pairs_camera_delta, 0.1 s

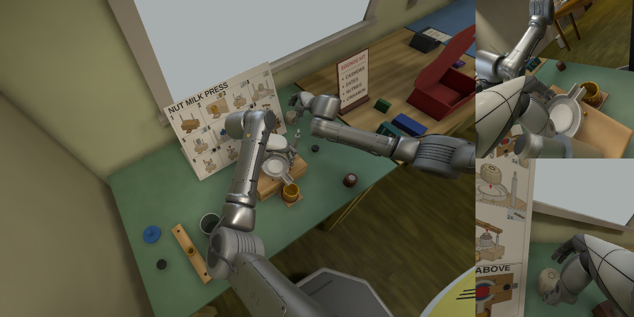R 237 -202 997, -25 36 90, 4 -92 38, 68, tips 12 9 134, 26 92 135, 7 94 135, -11 43 71. L 135 17 819, 8 57 81, -98 17 -2, 96, tips 9 9 133, 26 -105 137, 7 -103 135, -11 -47 60. Base. Camera 789, -7 -56 -83

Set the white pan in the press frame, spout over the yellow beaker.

R: position x=+1 y=+11 z=+15 rotation rx=+0.0 ry=+0.2 rz=+0.4 grip=-9 thumb thumb_x=+1 thumb_y=+5 thumb_z=+0 index index_x=+0 index_y=-5 index_z=+0 middle middle_x=+0 middle_y=-5 middle_z=+0 ring ring_x=+0 ring_y=+0 ring_z=+0 | L: position x=-1 y=+1 z=+0 rotation rx=+0.0 ry=+0.1 rz=-0.1 grip=-1 thumb thumb_x=+0 thumb_y=-2 thumb_z=+1 index index_x=+0 index_y=+1 index_z=+0 middle middle_x=+0 middle_y=-1 middle_z=+0 ring ring_x=+0 ring_y=+0 ring_z=+0 | base forward=+0 left=+0 turn_left=+0.0
